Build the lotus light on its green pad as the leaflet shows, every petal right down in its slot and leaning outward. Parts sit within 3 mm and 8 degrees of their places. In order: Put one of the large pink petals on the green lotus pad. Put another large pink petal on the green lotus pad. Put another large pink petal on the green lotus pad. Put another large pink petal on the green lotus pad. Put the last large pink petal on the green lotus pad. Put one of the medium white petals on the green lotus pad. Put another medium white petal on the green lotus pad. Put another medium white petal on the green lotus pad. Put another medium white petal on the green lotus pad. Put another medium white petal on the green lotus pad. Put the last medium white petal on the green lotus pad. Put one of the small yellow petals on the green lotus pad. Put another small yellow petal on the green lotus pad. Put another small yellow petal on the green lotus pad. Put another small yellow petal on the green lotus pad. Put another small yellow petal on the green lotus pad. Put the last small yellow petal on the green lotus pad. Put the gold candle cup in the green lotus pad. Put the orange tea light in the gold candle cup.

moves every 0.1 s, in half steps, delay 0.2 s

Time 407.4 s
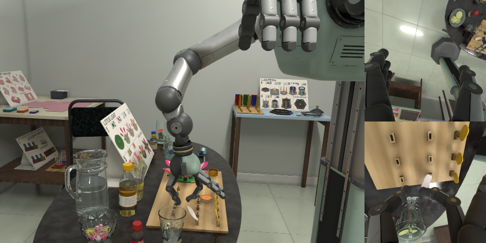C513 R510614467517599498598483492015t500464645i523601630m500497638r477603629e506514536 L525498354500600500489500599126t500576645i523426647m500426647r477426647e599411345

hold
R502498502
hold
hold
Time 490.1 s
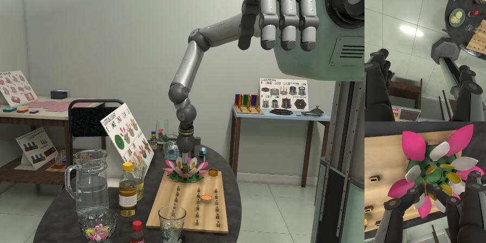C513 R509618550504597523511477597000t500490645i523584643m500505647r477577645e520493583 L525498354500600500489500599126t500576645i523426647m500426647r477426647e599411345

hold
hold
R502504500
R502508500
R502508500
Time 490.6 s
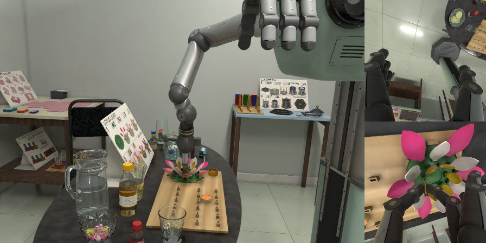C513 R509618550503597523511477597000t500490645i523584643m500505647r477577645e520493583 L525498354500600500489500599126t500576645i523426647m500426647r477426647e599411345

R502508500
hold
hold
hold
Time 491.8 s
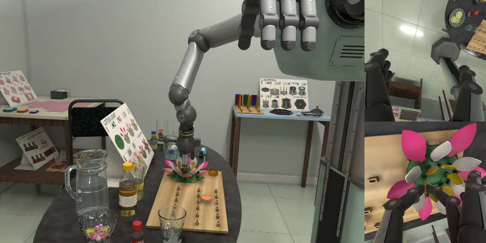C513 R509619550503597523511477597000t500490645i523584643m500505646r477577645e520494582 L525498354500600500489500599126t500576645i523426647m500426647r477426647e599411345

hold
R500498502496506493500
R501496504491510488500
R501498504
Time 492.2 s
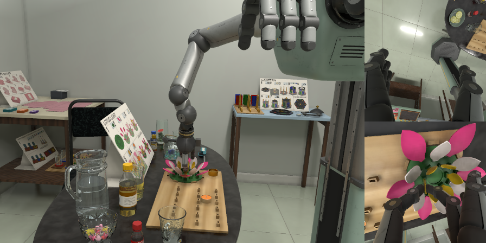C513 R509619550504597523511477597000t500490645i523584643m500505646r477577645e520493582 L525498354500600500489500599126t500576645i523426647m500426647r477426647e599411345

R500502502
R502504500500500498500
R502506500
R502506502
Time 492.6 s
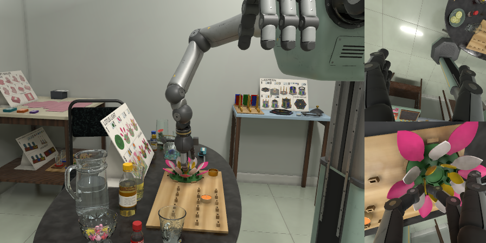C513 R509619551510598519514480597000t500490645i523584643m500505646r477577645e521493583 L525498354500600500489500599126t500576645i523426647m500426647r477426647e599411345

R502504502
Rm500491496
R502502500
hold
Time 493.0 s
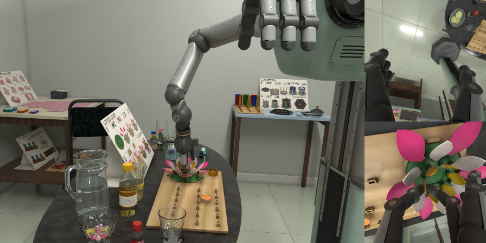C513 R509620551511598519514480597000t500491645i523584643m500505646r477577645e520494583 L525498354500600500489500599126t500576645i523426647m500426647r477426647e599411345

hold
R502506502
R502510502
R503512503
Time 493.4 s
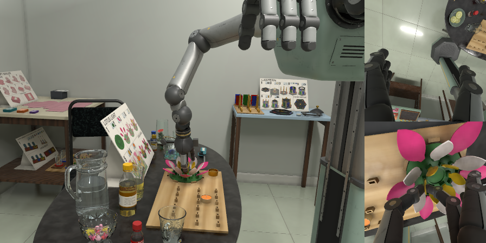C513 R509620551511598519514480597000t500491645i523584643m500505646r477577645e520494582 L525498354500600500489500599126t500576645i523426647m500426647r477426647e599411345

R503514503
hold
R502506502
hold
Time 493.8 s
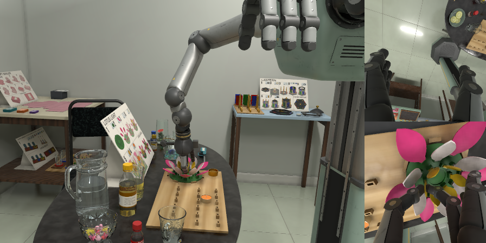C513 R509622551511598519514480597000t500491644i523584643m500506646r477577645e520495582 L525498354500600500489500599126t500576645i523426647m500426647r477426647e599411345

hold
R503500503
R503494503
R502488502
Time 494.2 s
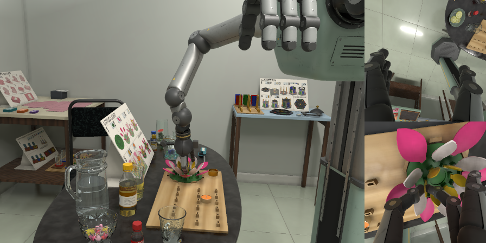C513 R509622550511598519514480597000t500491644i523584643m500506646r477577645e520495582 L525498354500600500489500599126t500576645i523426647m500426647r477426647e599411345

R500482500
R500482500
R502488502
hold
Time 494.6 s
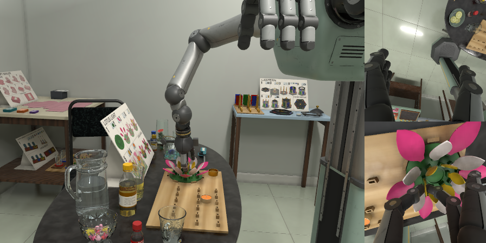C513 R509619551511598519514480597000t500491645i523584643m500506647r477577645e521493583 L525498355500600500489500599126t500576645i523426647m500426647r477426647e599411345

R502496500
hold
hold
R500498498505506503500
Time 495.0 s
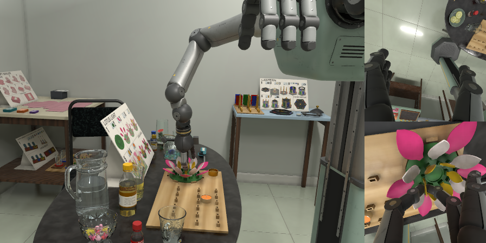C513 R509618551511598519514480597000t500491645i523584643m500506647r477577645e521493584 L525498354500600500489500599126t500576645i523426647m500426647r477426647e599411345

R501496496511512504500
R502498498509510502500
R502502500
R502504502
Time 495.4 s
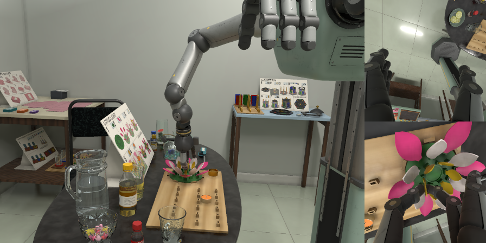C513 R509618550510597523519476595000t500491645i523584643m500506647r477577645e520493582 L525498354500600500489500599126t500576645i523426647m500426647r477426647e599411345

R502506502
R502506502
R502506500
hold
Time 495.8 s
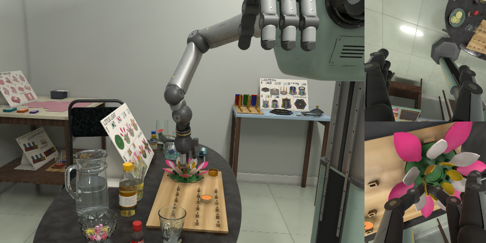C513 R509619551510597523520475595000t500491645i523584643m500506647r477577645e519494581 L525498354500600500489500599126t500576645i523426647m500426647r477426647e599411345

R502500500
hold
hold
R502504502
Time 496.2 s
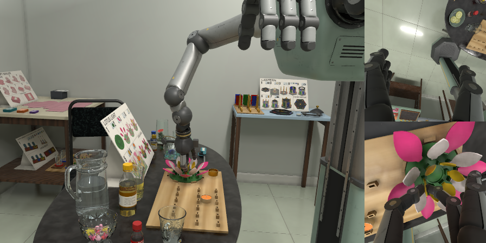C513 R509620550510597523520475595000t500491645i523584643m500506647r477577645e519495580 L525498354500600500489500599126t500576645i523426647m500426647r477426647e599411345

R502508502
R502510500
R502508500
hold
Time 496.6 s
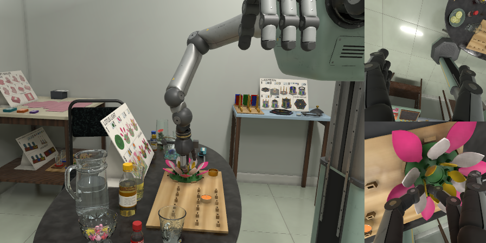C513 R509621551510597523520475595000t500491645i523584643m500506647r477577645e519495580 L525498354500600500489500599126t500576645i523426647m500426647r477426647e599411345

R502502502
hold
hold
Rt500504498i500503498m500492497
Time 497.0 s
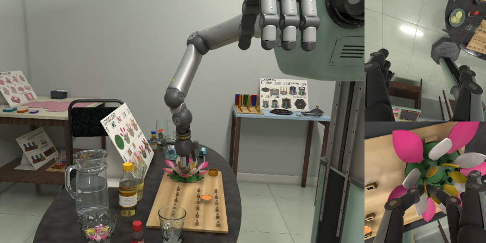C513 R509622550510597523520475595000t500491645i523584643m500506647r477577645e519496580 L525498354500600500489500599126t500576645i523426647m500426647r477426647e599411345

Rt500501499i500501499m500497499
Rt500499500i500501500m500501500
hold
Rt500499500i500502499m500501500
Rt500499500
Rt500496500i500504498m500504499r500505498
R502498500t500492500i500508495m500508499r500511494
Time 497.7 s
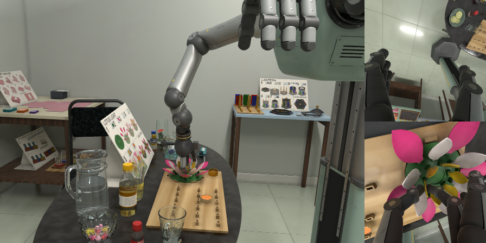C513 R509622551510597523520475595000t500490645i523584643m500508647r477577645e519496580 L525498354500600500489500599126t500576645i523426647m500426647r477426647e599411345

Rt500492500i500507496m500509499r500515491
Rt500494500i500511492m500506500r500517489
Rt500498500i500507495r500514490
Rt500499500i500508494r500510493
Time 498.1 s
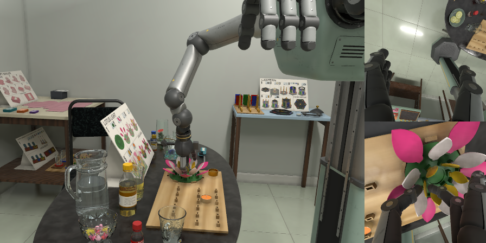C513 R509622551510597523520475595012t500484645i523589640m500514646r477586641e519496580 L525498354500600500489500599126t500576645i523426647m500426647r477426647e599411345

Ri500507494r500506495
hold
R502498500r500501499
R502490500i500504496r500503497
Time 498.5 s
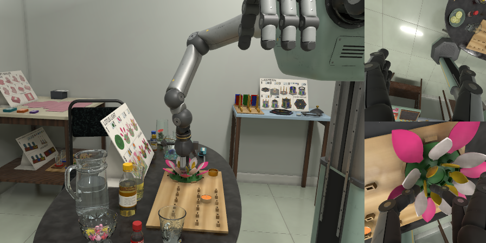C513 R509622550510597523520475595017t500482645i523598633m500516646r477601630e519496580 L525498354500600500489500599126t500576645i523426647m500426647r477426647e599411345

R502480498
R503466497
R508454498498502502500
R525444511495508505500
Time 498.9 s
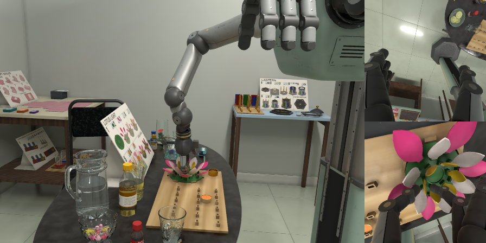C513 R509620550510597523520475595017t500482645i523599632m500516646r477600631e519495580 L525498354500600500489500599126t500576645i523426647m500426647r477426647e599411345

R548442525491516508500e559460565
R581460544486528511500e601460589
R604486558480534512500
R609516561478536513500
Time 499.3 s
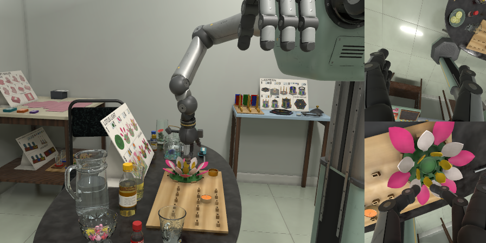C513 R514609552508598520527479594017t500482645i523599632m500516646r477600631e527488590 L525498354500600500489500599126t500576645i523426647m500426647r477426647e599411345

R595540553480532512500
R563542538488522509500
R538534523493514504500
R516524509
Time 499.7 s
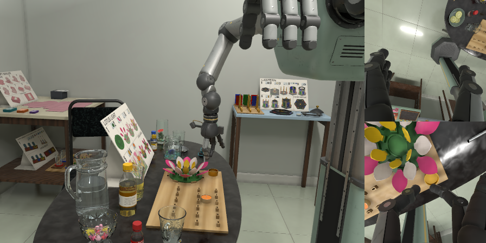C513 R536611564502600504551496586017t500482645i523599632m500516646r477600631e556482607 L526498355500600500489500599126t500576645i523426647m500426647r477426647e599411345

R507516503498502500500e504508499
hold
hold
hold
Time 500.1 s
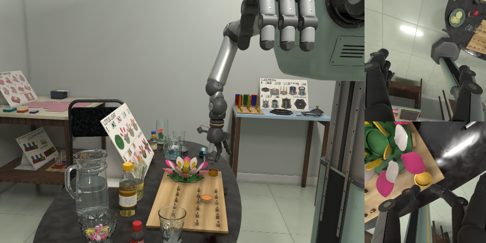C513 R540617567500600500557500582017t500482645i523599632m500516646r477600631e560483608 L525498354500600500489500599126t500576645i523426647m500426647r477426647e599411345

hold
R495506497t500498500m500503500
R491514496t500494500m500506500
R495518497t500491500m500509500
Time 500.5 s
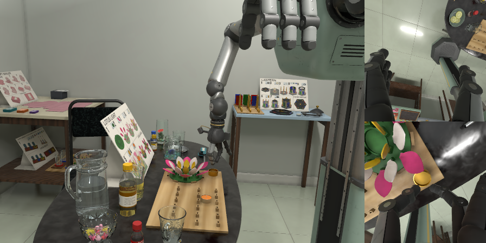C513 R541617567500600500557500582017t500482645i523599632m500516646r477600631e560483608 L525498355500600500489500599126t500576645i523426647m500426647r477426647e599411345

R502518500
R502522502
R502522500
R502518500m500501500
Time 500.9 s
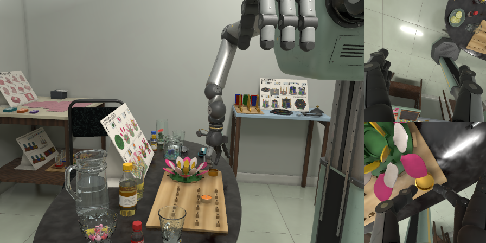C513 R539621566500600500557500582031t500475645i523599632m500523646r477600631e557486607 L525498354500600500489500599126t500576645i523426647m500426647r477426647e599411345

R502512500
hold
R502500500
hold
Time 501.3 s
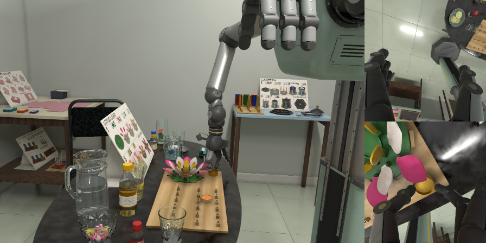C513 R539625566500600500557500582035t500473645i523599632m500525646r477600631e555488605 L525498355500600500489500599126t500576645i523426647m500426647r477426647e599411345

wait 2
Rt500501500i500503497m500499500r500502498
Rt500504500m500496500
hold
Rt500504500m500496500
Rt500504500i500504496m500501500r500503497
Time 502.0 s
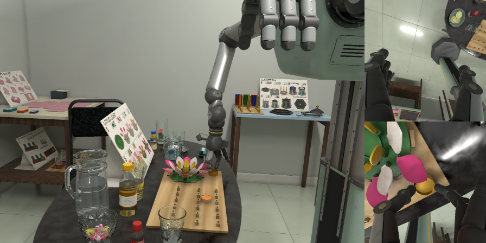C513 R539625566500600500557500582033t500474645i523599633m500524646r477600632e555488605 L525498354500600500489500599126t500576645i523426647m500426647r477426647e599411345

Rt500504500
Rt500504500
Rt500504500
Rt500504500
Rt500504500
Rt500504500
Rt500500501m500498500
Rt500504499i500503497m500491498r500502498
Rt500509496i500499500m500484495r500499501
Rt500512495i500497503m500481493r500496503
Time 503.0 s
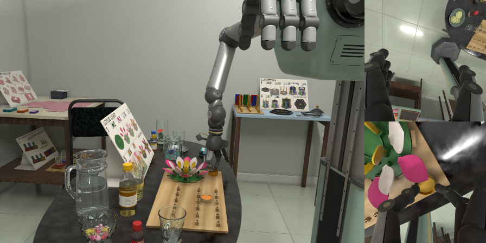C513 R539625566500600499557501582027t500480645i523598633m500525647r477599633e555488605 L525498354500600500489500599126t500576645i523426647m500426647r477426647e599411345

Ri500496503r500494504
Ri500496503r500494504
Ri500496503r500493504
Ri500495503r500493504
Ri500503498r500506495
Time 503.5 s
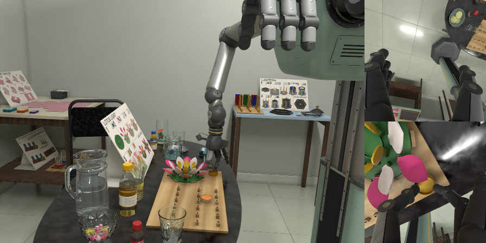C513 R539625566500600500557500582024t500480645i523592638m500522646r477592637e555488606 L525498354500600500489500599126t500576645i523426647m500426647r477426647e599411345

Ri500503498r500507495
Ri500504497
Ri500503498r500507495
Ri500503498r500506495
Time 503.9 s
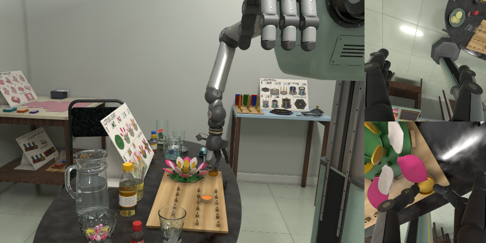C513 R539625566500600500557500582024t500480645i523593637m500522646r477594635e555488605 L525498354500600500489500599126t500576645i523426647m500426647r477426647e599411345

Ri500503498r500506495
Ri500503498r500505496
hold
hold
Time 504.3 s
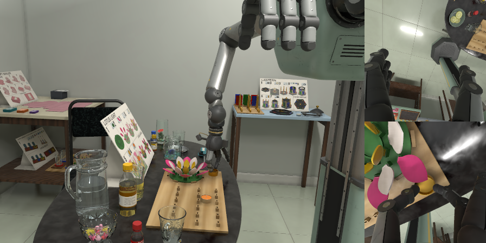C513 R539625566500600500557500582024t500480645i523595636m500522646r477600630e555488605 L525498354500600500489500599126t500576645i523426647m500426647r477426647e599411345

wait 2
R505500503
R507494503
R508486500
R506466499
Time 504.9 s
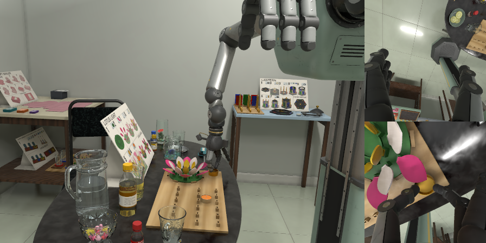C513 R540625566500600500557500582024t500480645i523596635m500522646r477603628e555488606 L525498354500600500489500599126t500576645i523426647m500426647r477426647e599411345

R504448501
R500436500
R491432496
R467442491
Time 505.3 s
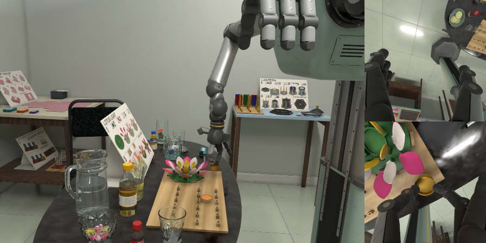C513 R540616567500600500557500582024t500480645i523596635m500522646r477603628e560484608 L525498355500600500489500599126t500576645i523426647m500426647r477426647e599411345

R440460486
R408478479
R393496476
R403512478500498500500e420524470
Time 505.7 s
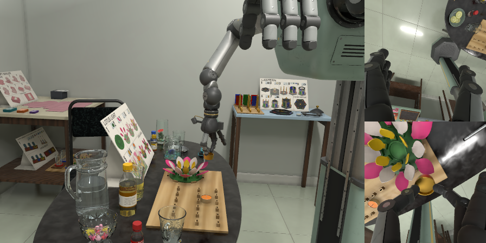C513 R531606565500600500557500582024t500480645i523596635m500522646r477603628e563480609 L525498354500600500489500599126t500576645i523426647m500426647r477426647e599411345

R425526483
R455540491
R485550497
R498546500
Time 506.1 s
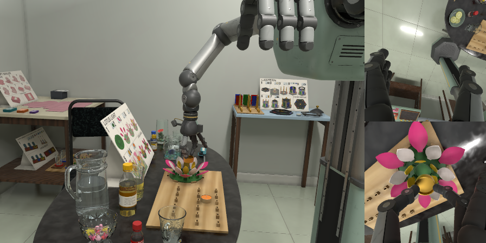C513 R511610560500600500556500583024t500480645i523596635m500522646r477603628e547485603 L525498354500600500489500599126t500576645i523426647m500426647r477426647e599411345

R502536500
R502524500
R500514500
hold
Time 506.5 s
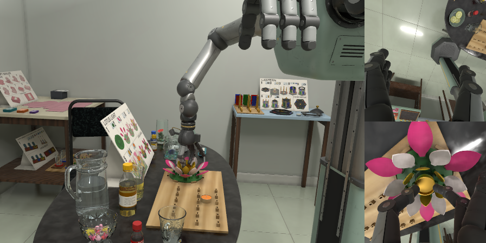C513 R510619560500600500556500583024t500480645i523596635m500522646r477603628e542490600 L525498355500600500489500599126t500576645i523426647m500426647r477426647e599411345

R502500500
hold
hold
R502504498505500495500
R499508494510500492500
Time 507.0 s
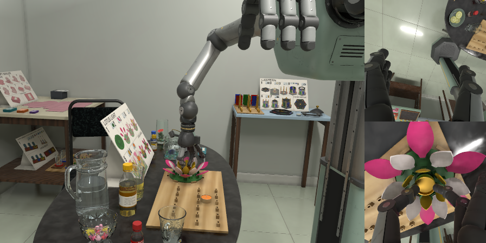C513 R510620560500600500556500583024t500480645i523596635m500522646r477603628e541491599 L525498354500600500489500599126t500576645i523426647m500426647r477426647e599411345

R497508495509502496500
R500506498
R502504500
R502502498
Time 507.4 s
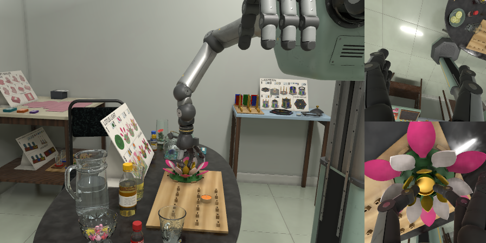C513 R509622559504600505556494582024t500480645i523596635m500522646r477603628e537493596 L525498354500600500489500599126t500576645i523426647m500426647r477426647e599411345

hold
R500502500
R502502502496500501500
R505500503491500504500
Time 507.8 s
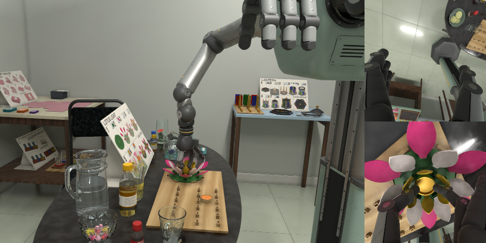C513 R509623559504600505557494582024t500480645i523596635m500522646r477603628e536494595 L525498355500600500489500599126t500576645i523426647m500426647r477426647e599411345

R505500505491500506500
R505502503495500505500
hold
hold
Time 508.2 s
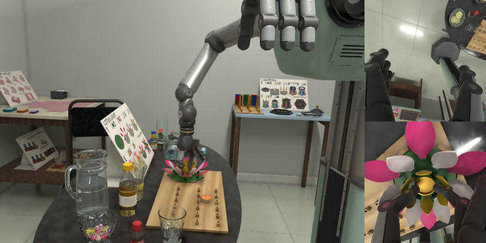C513 R509623560501600501557499582024t500480645i523596635m500522646r477603628e539493597 L525498354500600500489500599126t500576645i523426647m500426647r477426647e599411345

hold
hold
hold
R502490502t500509497i500502498m500487496
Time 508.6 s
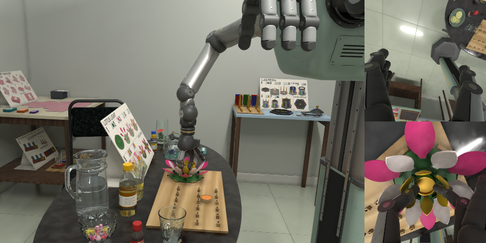C513 R510624560500600500557500582024t500480645i523596635m500522646r477603628e540493598 L525498354500600500489500599126t500576645i523426647m500426647r477426647e599411345

R502476502t500503499i500501499m500495499
R502460500t500499500i500500501m500501500
R501450496498498500500
R505452487500494500500t500498500i500499501m500502500
